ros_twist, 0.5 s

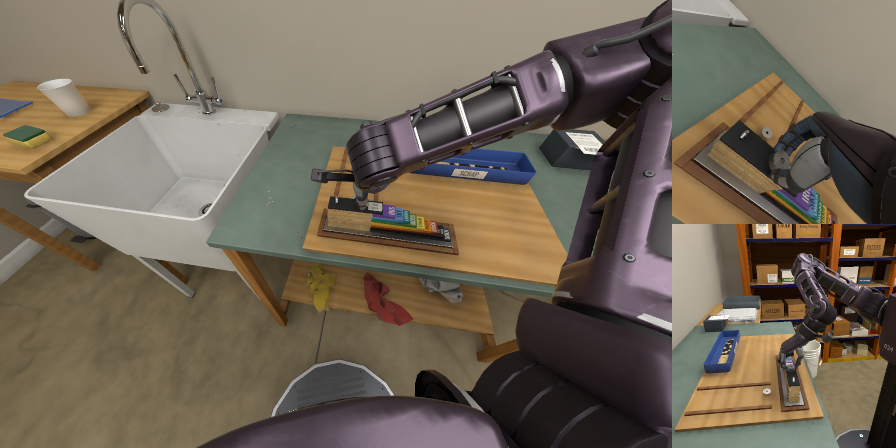R 448 -127 959, 0 0 -100, 94 -33 0, 18, tips 8 24 104, 20 53 104, 6 56 105, -8 34 49, -17 33 45. Base. Camera 126 -14 1304, 61 -11 -79, -18 -98 0

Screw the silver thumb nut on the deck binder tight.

twist: {linear: {x: 0.000, y: 0.002, z: -0.001}, angular: {x: 0.01, y: 0.00, z: 0.19}}
gripper: {position: 0.003}
thumb: {thumb_x: -0.008, thumb_y: -0.027, thumb_z: 0.011}
index: {index_x: 0.001, index_y: 0.009, index_z: 0.003}
middle: {middle_x: 0.001, middle_y: 0.014, middle_z: 0.006}
ring: {ring_x: 0.000, ring_y: 0.002, ring_z: -0.004}
little: {little_x: -0.001, little_y: 0.002, little_z: -0.001}
cmd_vel: {linear: {x: 0.000, y: 0.000}, angular: {z: 0.000}}
